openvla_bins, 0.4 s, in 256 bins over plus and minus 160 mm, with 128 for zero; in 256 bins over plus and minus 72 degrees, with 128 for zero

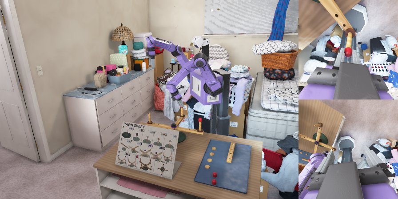R 24 -313 2101, 6 94 34, -19 -33 92, 94. L 279 46 2040, 47 77 43, -32 -31 90, 25. Base. Camera 1770, -6 -94 -34

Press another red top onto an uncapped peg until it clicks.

128 128 128 128 128 128 255 129 134 131 128 128 128 34 128 128 128
